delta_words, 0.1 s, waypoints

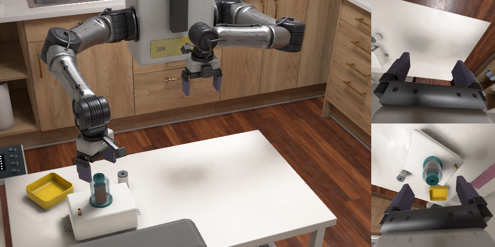R -229 867 1169, 0 100 0, -52 0 -85, 94. L 60 795 1501, 0 100 0, 94 0 35, 94. Camera 1064, 1 53 85, 100 -1 0

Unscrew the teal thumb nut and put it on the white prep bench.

R down 30 tipaway 0 close 39
